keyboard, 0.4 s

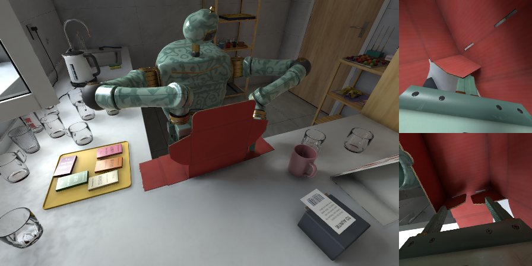R -70 480 537, -1 100 0, 37 0 -93, 89. L 215 531 585, -17 77 -62, 37 63 68, 0. Base. Camera 1369, 0 61 79, 100 1 0

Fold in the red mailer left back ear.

L> a45 r4 w10 i4 q1 l4
